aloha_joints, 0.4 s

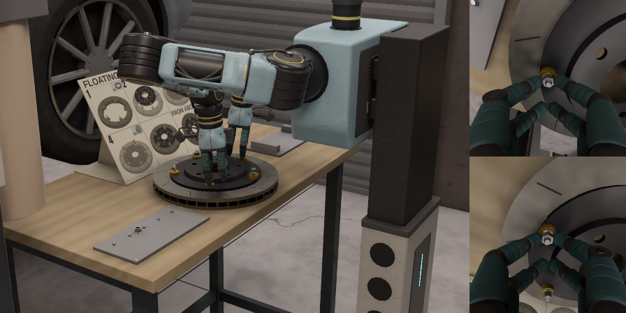R joints 71 42 -87 119 -112 84 139, 400 -98 913, 10 6 -99, -47 88 0, 12, tips 18 -14 130, 19 14 131, -19 8 129, -19 -7 128. L joints 103 35 -120 123 92 -63 -156, 335 88 914, -9 -5 -99, 51 -86 0, 13, tips 20 14 131, 19 -14 131, -19 -7 129, -19 8 128. Torso joints 734. Base. Camera -565 1375 1546, 52 -78 -35, -84 -55 0
[1.795, 0.612, -2.092, 2.154, 1.612, -1.103, -2.714, 0.11, 0.020, 0.014, 0.131, 0.019, -0.014, 0.131, -0.019, -0.007, 0.129, -0.019, 0.008, 0.128, 1.234, 0.736, -1.517, 2.079, -1.956, 1.465, 2.428, 0.11, 0.018, -0.014, 0.130, 0.019, 0.014, 0.131, -0.019, 0.008, 0.129, -0.019, -0.007, 0.128, 0.734, 0.000, 0.000, 0.000]

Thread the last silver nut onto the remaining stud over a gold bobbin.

[1.885, 0.722, -2.073, 2.219, 1.670, -1.133, -2.471, 0.23, 0.019, 0.021, 0.131, 0.019, -0.022, 0.131, -0.019, -0.019, 0.131, -0.019, 0.019, 0.131, 1.281, 0.740, -1.563, 2.069, -1.846, 1.402, 1.489, 0.14, 0.018, -0.015, 0.130, 0.019, 0.015, 0.131, -0.019, 0.011, 0.128, -0.019, -0.008, 0.128, 0.734, 0.000, 0.000, 0.000]
